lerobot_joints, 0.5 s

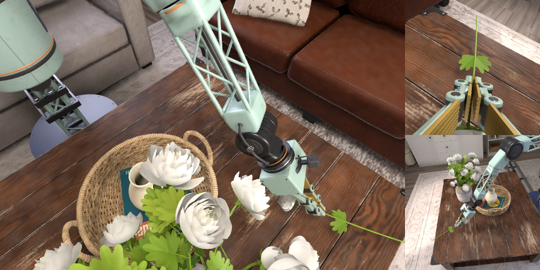R joints 73 87 62 -7 -11 -2, 373 -1113 89, 22 -64 -74, -91 -41 9, 2. Torso joints 157. Base. Camera 12 -1037 780, 37 42 -83, 72 -69 -4
{"j1.pos": 73.2, "j2.pos": 86.9, "j3.pos": 61.5, "j4.pos": -7.2, "j5.pos": -11.0, "j6.pos": -1.9, "grip.pos": 1, "t1.pos": 156.8, "forward.pos": 0.0, "left.pos": 0.0, "turn_left.pos": 0.0}

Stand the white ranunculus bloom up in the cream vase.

{"j1.pos": 72.9, "j2.pos": 80.6, "j3.pos": 69.5, "j4.pos": -8.6, "j5.pos": -9.8, "j6.pos": -3.7, "grip.pos": 0, "t1.pos": 157.0, "forward.pos": -0.2, "left.pos": -0.1, "turn_left.pos": 0.0}
